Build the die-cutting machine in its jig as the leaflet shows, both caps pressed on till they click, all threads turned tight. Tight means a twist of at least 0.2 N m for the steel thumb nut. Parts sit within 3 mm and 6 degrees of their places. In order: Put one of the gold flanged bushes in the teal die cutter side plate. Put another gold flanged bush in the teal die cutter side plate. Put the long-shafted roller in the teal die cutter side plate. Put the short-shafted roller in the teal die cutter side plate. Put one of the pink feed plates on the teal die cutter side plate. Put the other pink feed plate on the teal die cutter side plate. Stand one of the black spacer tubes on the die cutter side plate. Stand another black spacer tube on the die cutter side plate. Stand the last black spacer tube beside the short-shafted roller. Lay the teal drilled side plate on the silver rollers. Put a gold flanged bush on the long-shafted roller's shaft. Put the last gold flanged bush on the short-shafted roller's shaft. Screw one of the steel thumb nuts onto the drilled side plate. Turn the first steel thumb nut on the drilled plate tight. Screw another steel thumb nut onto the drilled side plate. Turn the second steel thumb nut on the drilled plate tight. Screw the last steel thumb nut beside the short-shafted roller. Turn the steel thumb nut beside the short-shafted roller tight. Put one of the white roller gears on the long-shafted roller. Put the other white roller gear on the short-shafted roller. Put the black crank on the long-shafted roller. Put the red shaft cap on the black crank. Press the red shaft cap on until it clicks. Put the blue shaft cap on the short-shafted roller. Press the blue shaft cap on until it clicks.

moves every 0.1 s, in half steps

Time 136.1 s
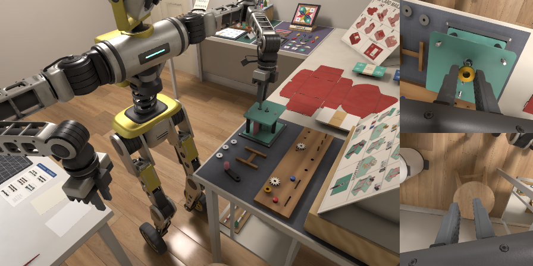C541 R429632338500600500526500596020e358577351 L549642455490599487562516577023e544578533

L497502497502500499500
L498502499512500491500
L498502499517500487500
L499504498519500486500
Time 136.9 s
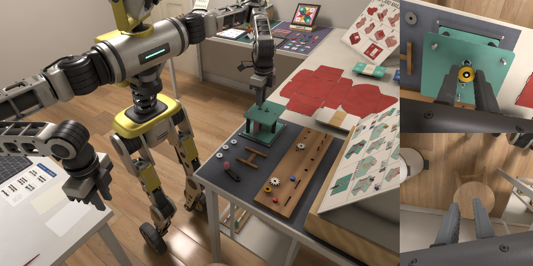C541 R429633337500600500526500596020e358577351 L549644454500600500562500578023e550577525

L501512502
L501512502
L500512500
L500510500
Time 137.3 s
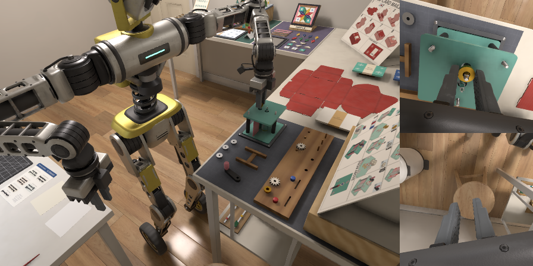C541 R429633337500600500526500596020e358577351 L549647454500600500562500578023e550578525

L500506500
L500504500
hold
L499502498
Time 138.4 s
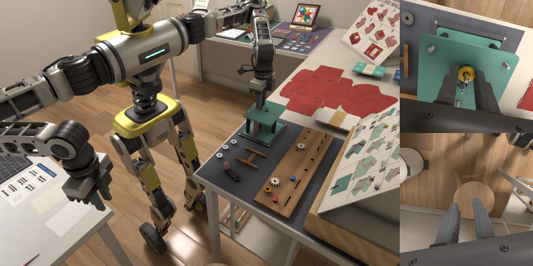C541 R429633337500600500526500596020e358577351 L549648454500600500562500578023e550578525

L500490500
L500484500
L498482501
L500482500
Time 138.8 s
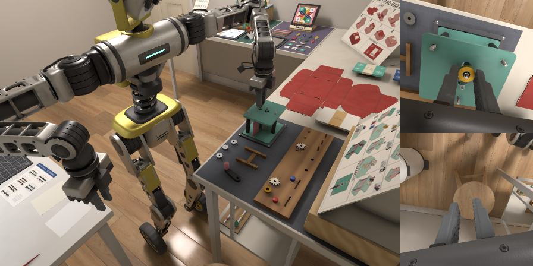C541 R429633337500600500526500596020e358577351 L549646454500600500562500578023e549578526

L500482500
L500482500
L500484500
hold
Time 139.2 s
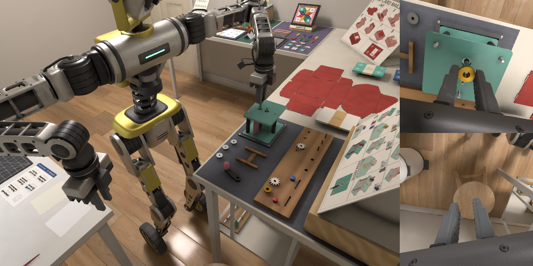C541 R429633337500600500526500596020e358577351 L549642454500600500562500578023e549577526

hold
hold
L498500501497500497500
L496502501491500488500
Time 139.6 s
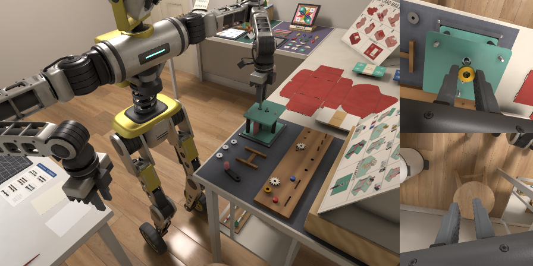C541 R429633337500600500526500596020e358577351 L549641454501600499562500578023e549577527

L497504503487500483500
L499504502486500481500
L500504500490500486500
L502502499
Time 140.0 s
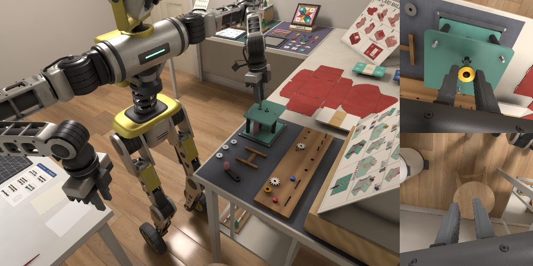C541 R429633338500600500526500596020e358577351 L548642455513599490562500578023e545578532

L503502497501500504500
L503502497508500512500
L501502498512500515500
L500504500515500517500
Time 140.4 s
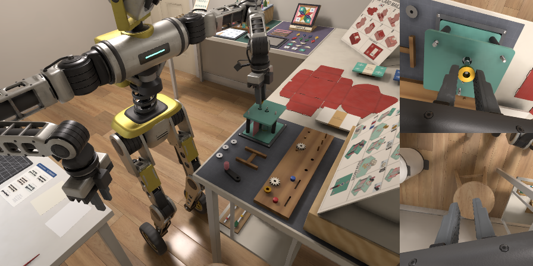C541 R429633337500600500526500596020e358577351 L549643454506600495562500578023e547578529

L500508500512500513500
L500510500
L500510500501500502500
L501512502
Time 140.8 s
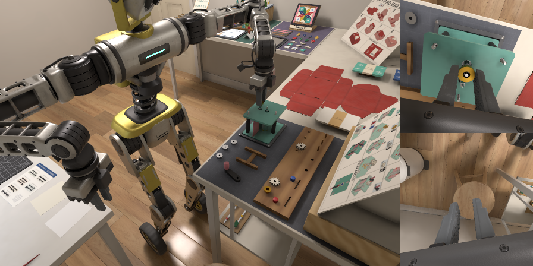C541 R429633337500600500526500596020e358577351 L549645454500600500562500578023e549578526

L501512502
L500512500
L498512501
L500510500
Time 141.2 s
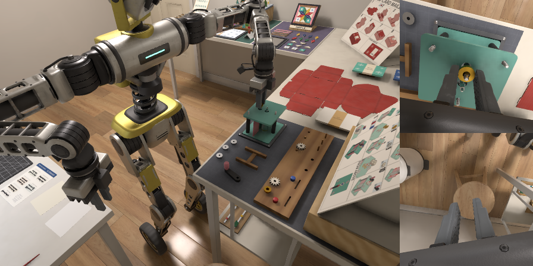C541 R429633337500600500526500596020e358577351 L549647454500600500562500578023e550578525

L501506502
L500504500
Le505492495
L499502498
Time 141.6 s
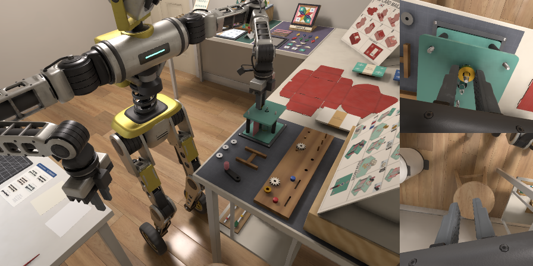C541 R429633337500600500526500596020e358577351 L549648454500600500562500578023e550578525

hold
L498502501
hold
L501500502
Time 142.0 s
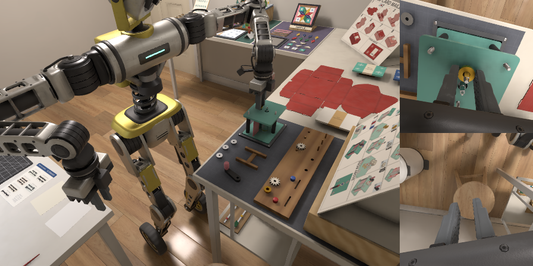C541 R429633337500600500526500596020e358577351 L549649454500600500562500578023e550578525

hold
L502500499
hold
hold
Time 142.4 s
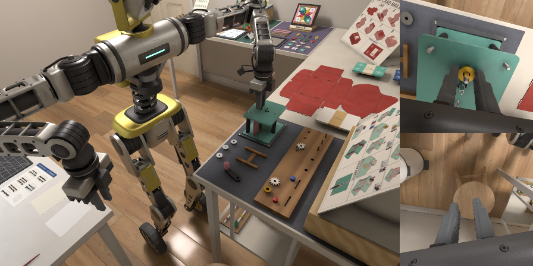C541 R429633337500600500526500596020e358577351 L549649454500600500562500578023e550578525

L500502500497500503500
L500504500493500506500
L501504502
L501504502
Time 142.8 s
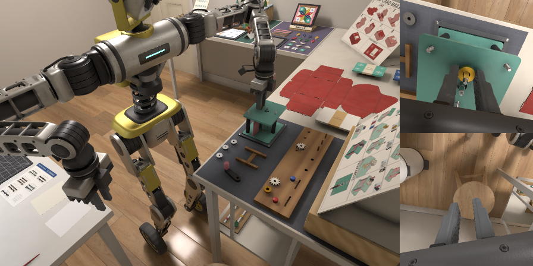C541 R429633337500600500526500596020e358577351 L549649454498600497562504578023e549578527

L499502502500500494500
L496502501503500489500
L495502497508500492500
L498502494512500499500
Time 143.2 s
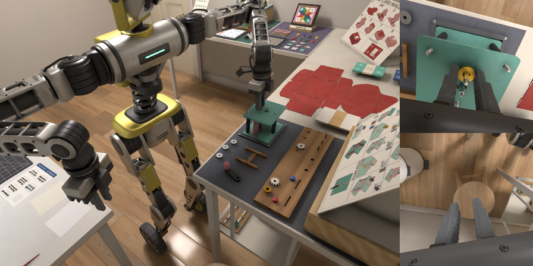C541 R429632338500600500526500596020e358577351 L548649454503600499562499578023e550578525

L503502495508500508500
L506502498501500512500
L505502503492500508500
L502502506488498501500
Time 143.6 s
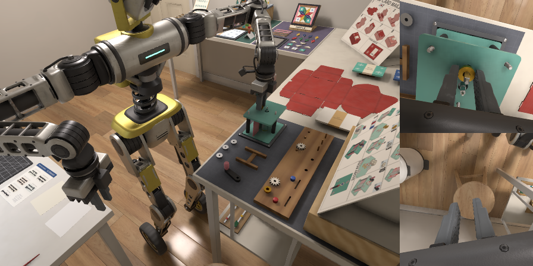C541 R429633337500600500526500596020e358577351 L549649454497600501562501578023e550578524

L497504505492498494500
L494504502499500488500
L496504499505500495500
L501502498505500505500
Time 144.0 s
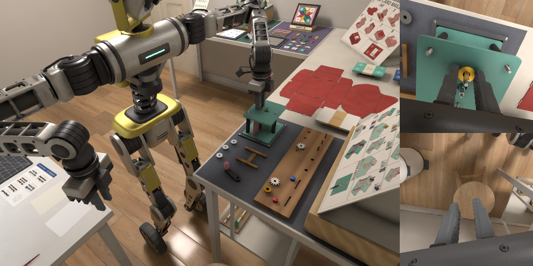C541 R429633337500600500526500596020e358577351 L549650455503600498562500579023e549578526

L501500498
hold
hold
L500506500
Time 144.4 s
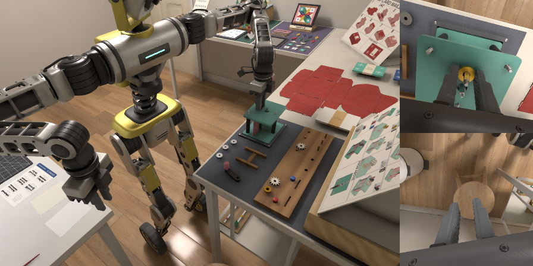C541 R429633338500600500526500596020e358577351 L549650454500600500562500579023e550578525

L500510500
L500508500
hold
hold
L500502500500500500517
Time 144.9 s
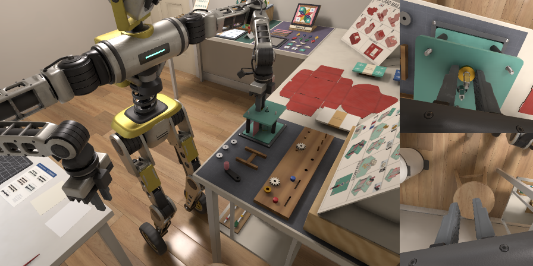C541 R429633337500600500526500596020e358577351 L549651454500600500562500579023e550578524

hold
hold
hold
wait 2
L500496500
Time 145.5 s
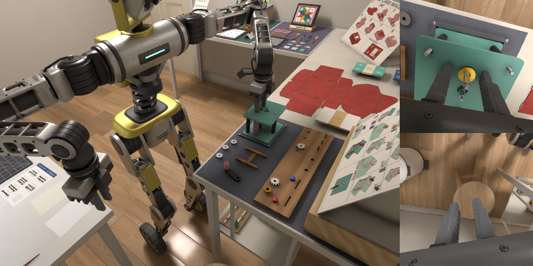C541 R429633337500600500526500596020e358577351 L549651454500600500562500579040e550578524

L500474500
L501448496500502500500
L499430480500506500500
Re502500499 L495428460500514500500e522476465
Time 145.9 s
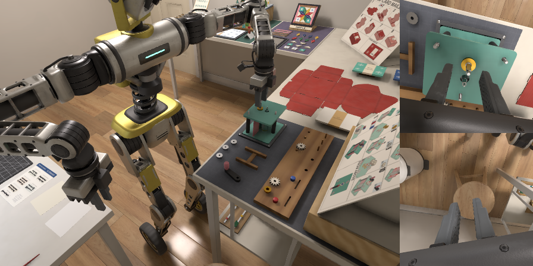C541 R429632338500600500526500596020e358577351 L549642453500600500563500577040e550577524

L493462429502524499500
L493500405502530499500
L489522393501534502500
L491524391498536501500
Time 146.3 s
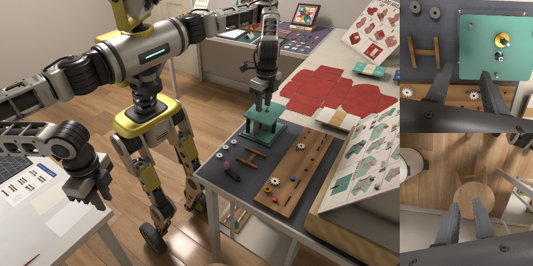C541 R429633337500600500526500596020e358577351 L547639434500600501578500562040e559573504

L491526392498536501500
L491526392500536500500e511498387
L491526392500536500500
L491524392498536499500
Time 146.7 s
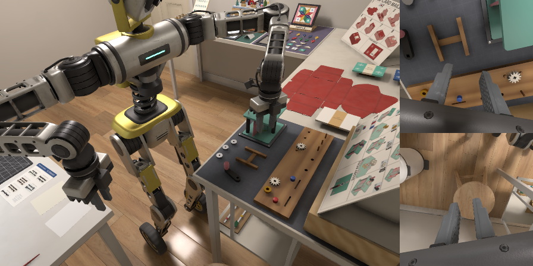C541 R429633338500600500526500596020e358578351 L545644414500600501591500542040e562574479

R500500500 L489524393498534499500
L491524392498534501500
L491524391498536501500
L492528394499536498500
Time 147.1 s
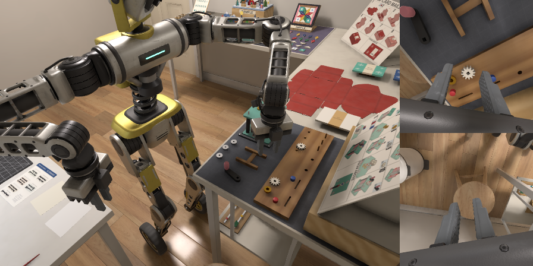C541 R429633337500600500526500596020e358578351 L542649387500600500599500513040e556578456

L493540407499532498500
L493554423498526501500
L498556455498514501500
L502550485
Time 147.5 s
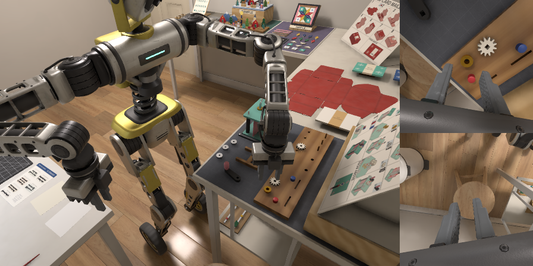C541 R429633337500600500526500596020e358578351 L541659371500600501600500495040e547585440

L504530499
hold
hold
hold
hold
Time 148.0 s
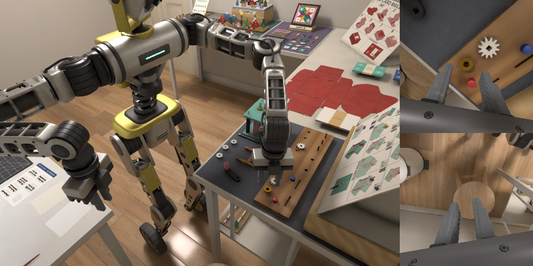C541 R429633337500600500526500596020e358578351 L541663371500600500600500495040e546588440

L500520500
L498538501
L498544501500502500500
L500536500
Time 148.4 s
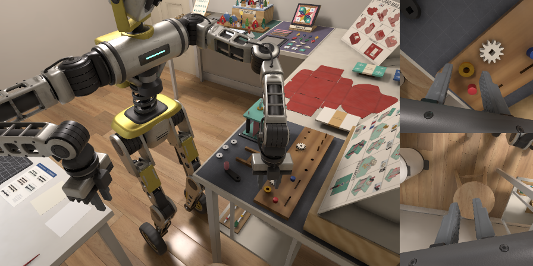C541 R429633337500600500526500596020e358578351 L541669371500600500600500494040e545591439

L500522500
hold
hold
hold
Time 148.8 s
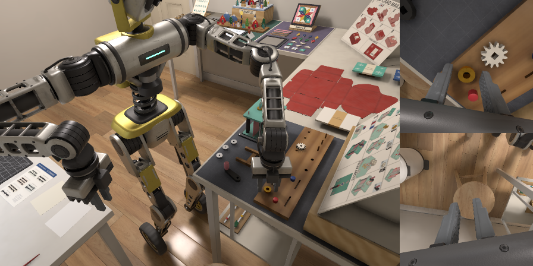C541 R429633337500600500526500596020e358578351 L541672371500600500600500494040e544593438

L500500500500500500460
hold
hold
hold
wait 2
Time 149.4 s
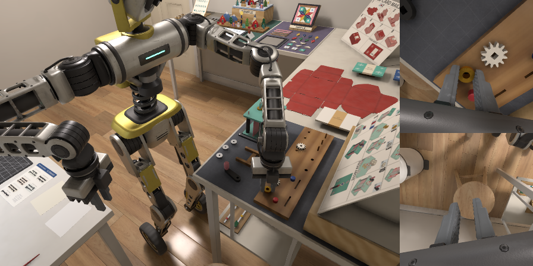C541 R429633337500600500526500596020e358578351 L541672371500600500600500494022e544593439

L500478500
L501456504500498500500
L505442528500490500500
L508442554500480500500
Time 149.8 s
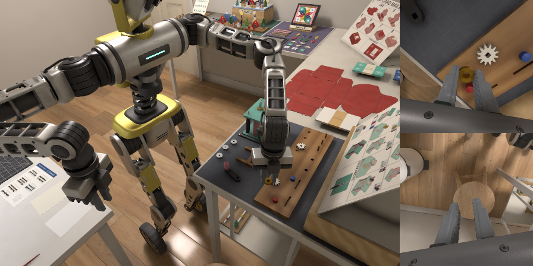C541 R429633337500600500526500596020e358578351 L542663375500600500600500499022e548588442

L515450577500472500500
L515460593501468502500
L517468599501466502500e540468595
L517470599502466501500e532468595
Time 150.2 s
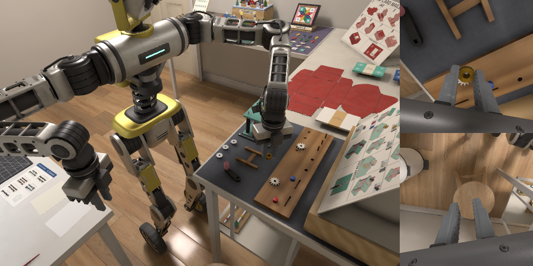C541 R429632337500600500526500596020e358577351 L545654394500600499597500523022e558580460

L517468599502466499500
L515470602502466499500
L517468599501466502500
L517468599501466502500
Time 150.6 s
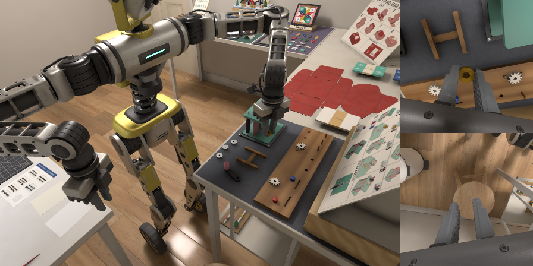C541 R429633337500600500526500596020e358577351 L549647416500600499589501547022e562576482

L517468599502464499500
L516468597502466499500
L519468599502466501500
L518472597501466502500
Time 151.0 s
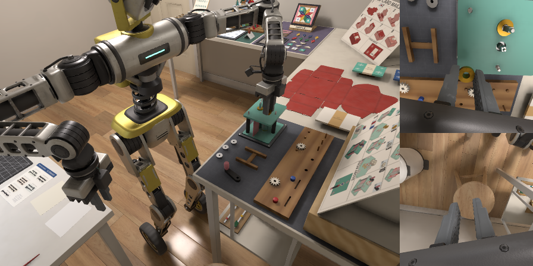C541 R429633337500600500526500596020e358577351 L552640437500600500573500568022e559574505

L514486589500468500500
L513502577502474499500
L508522545502484499500
L502536516
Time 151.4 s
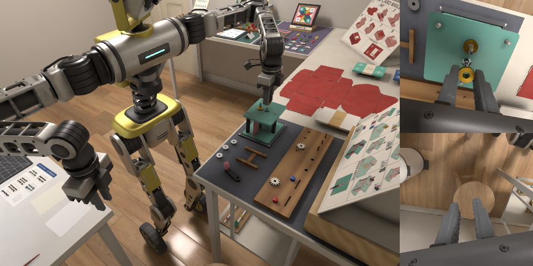C541 R429633338500600500526500596020e358577351 L554642450500600500561500579022e552576521

L500526500
hold
hold
L500500500
L500500500498500501500
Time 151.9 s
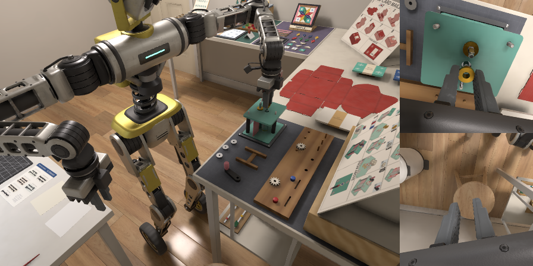C541 R429633337500600500526500596020e358577351 L554644450500600500562500579022e552577521

L502502501491500506500
L503502503487500512500
L503502503483500513500
L501504502483500513500
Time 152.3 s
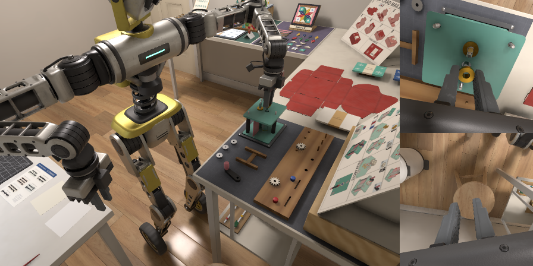C541 R429633337500600500526500596020e358577351 L555645450493599491561511578022e549577526

L500504500488500509500
L497502497
L497500497507500494500
L499502498515500488500
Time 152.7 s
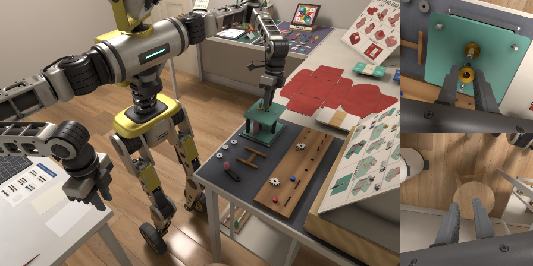C541 R429633337500600500526500596020e358577351 L555646450491599488561515578022e549578527

L499504498517500487500
L499506498517500487500
L500508500512500491500e515494477
L501510502e508496490
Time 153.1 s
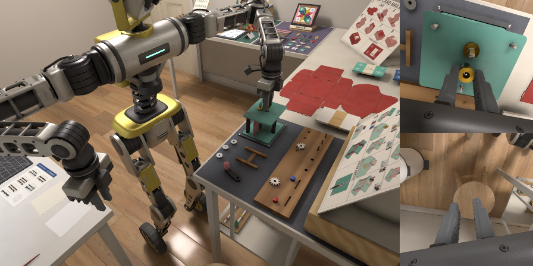C541 R429633337500600500526500596020e358577351 L555647450500600500562500579022e552577521

L501510502e502500499
L501508502
hold
L500502500
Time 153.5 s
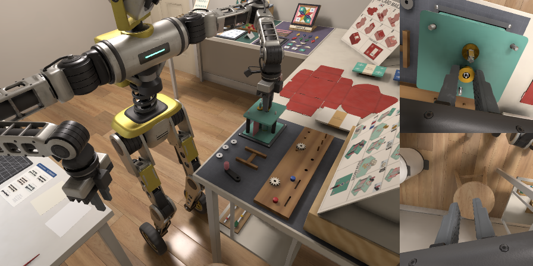C541 R429633337500600500526500596020e358577351 L555648450500600500562500579022e552577521

hold
L498502501
hold
hold
L502500499
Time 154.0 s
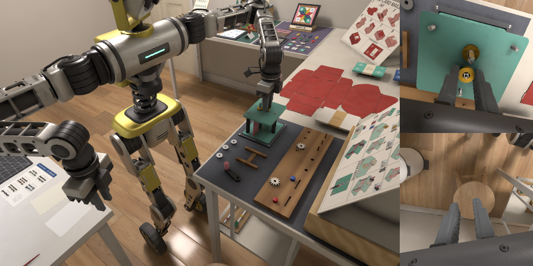C541 R429633337500600500526500596020e358577351 L554649450500600500562500579022e552577521

hold
hold
hold
L500502500497500503500
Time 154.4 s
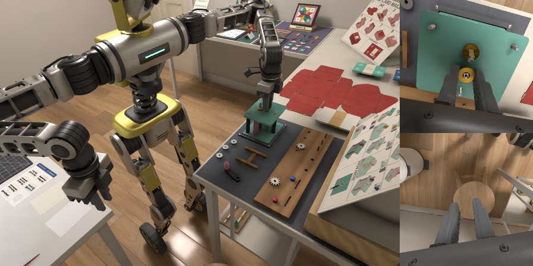C541 R429633337500600500526500596020e358577351 L555649450500600499562501579022e552577521

L500504500493500506500
L502504501
L501504502
L498502501500500494500
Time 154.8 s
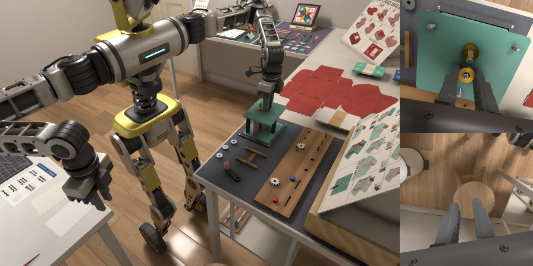C541 R429633337500600500526500596020e358577351 L555649450497600497562504579022e552577522

L496502499503500487500
L495502497508500492500
L499502496512500499500
L503502497508500508500
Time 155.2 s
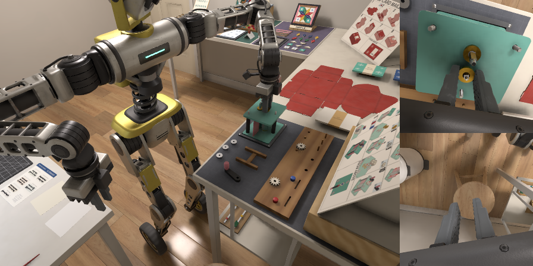C541 R429633337500600500526500596020e358577351 L554650450502600503562497579022e553577519

L504500499501500512500
L503500503492500508500
L501500504488500501500
L497500505492500492500
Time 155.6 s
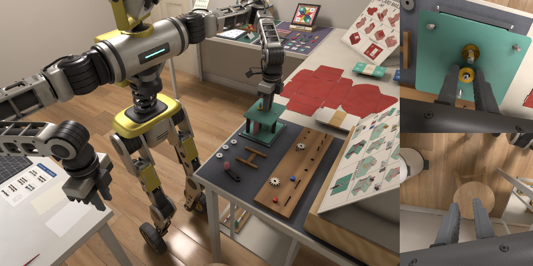C541 R429633337500600500526500596020e358577351 L555650450498600497562503579022e552578521

L496500501499500488500
L498500499503500495500
L501502498505500505500
hold
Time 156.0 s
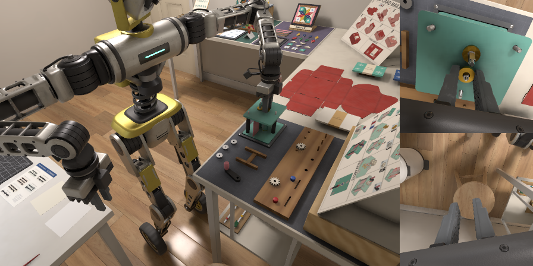C541 R429633337500600500526500596020e358577351 L555650450500600499562500579022e552578521

L499500498502500501500
hold
hold
L500506500
